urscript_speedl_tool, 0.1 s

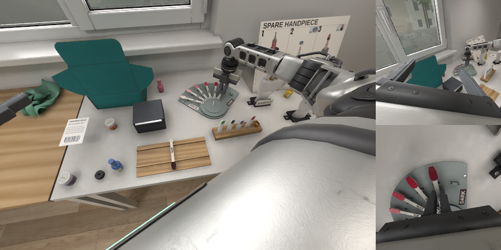R 172 498 541, 0 100 0, 86 0 -51, 9. L -315 146 183, 41 7 91, 83 38 -41, 110. Base. Head -33 56. Camera 526, 0 83 56, 100 0 0

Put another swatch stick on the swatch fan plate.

speedl(in_tool([-0.001, 0.001, 0.012, 0.00, 0.00, 0.00]), a=5) # right
rq_move(255) # right
speedl(in_tool([0.000, 0.000, 0.000, 0.00, 0.00, 0.00]), a=5) # left
rq_move(0) # left
set_base([0.000, 0.000, 0.00])
set_head([0.00, 0.00])
